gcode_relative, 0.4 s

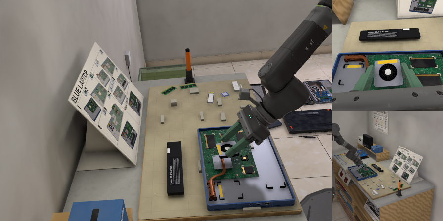R 454 422 95, 63 36 -69, 50 -86 0, 57. Base. Camera 226 1138 724, 42 -72 -55, -89 -44 -10

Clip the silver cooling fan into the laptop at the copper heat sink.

G91 G1 X-29.8 Y78.8 Z-20.2 A1.2 B-2.4 C-3.5 S46.6
